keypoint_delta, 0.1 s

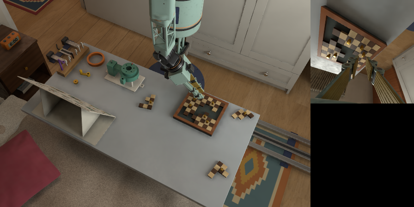R 216 1269 933, 55 83 -7, 12 1 99, 27. Camera 1350, -1 83 56, 100 1 0

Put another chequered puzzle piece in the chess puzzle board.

R459490499500500499502499499
